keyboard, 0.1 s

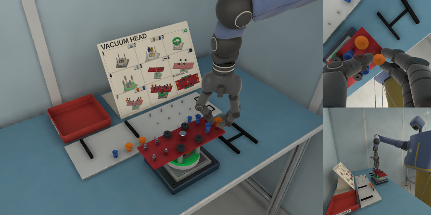R 174 592 681, 3 100 0, 98 -3 -22, 12, tips 0 -18 175, 15 17 177, -15 16 177. Base. Camera 755, 0 63 78, 100 0 0

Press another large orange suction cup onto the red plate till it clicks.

> w1 x12 thumb 0 -3 2 index 0 2 1 middle 0 3 1
